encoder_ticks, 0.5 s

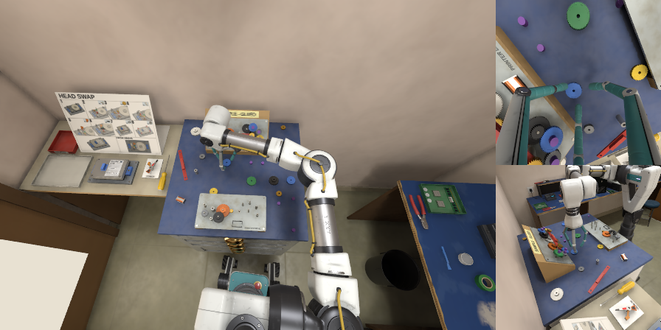R joints 102 -2 -93 79 99 -89 -42, 583 176 38, -2 0 -100, -54 84 1, 50, tips 0 -31 199, 27 16 199, -27 16 200. Torso joints 293. Base. Camera 115 6 905, 47 6 -88, 13 -99 0
3212,2027,995,2942,3170,1036,1567,50,0,-31,199,27,16,199,-27,16,200,293,0,0,2048

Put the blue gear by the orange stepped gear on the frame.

3192,2022,967,2925,3150,1067,1528,50,0,-31,199,26,16,199,-26,15,200,293,0,0,2048
